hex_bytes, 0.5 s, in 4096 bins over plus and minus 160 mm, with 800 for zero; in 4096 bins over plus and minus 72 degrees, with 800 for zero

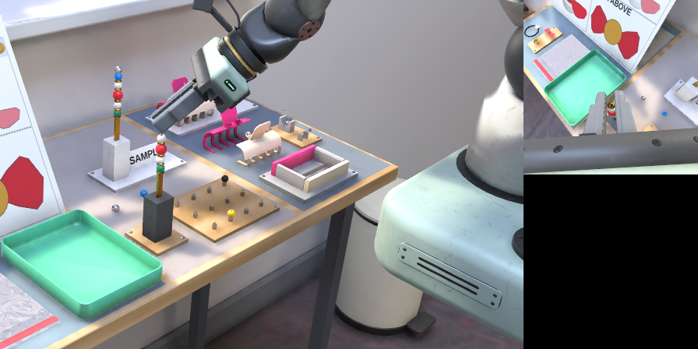R -81 455 967, -70 70 -12, -16 0 99, 10. Camera 647, 5 48 88, 99 -11 0

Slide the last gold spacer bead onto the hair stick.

7C2805838800800800EDA
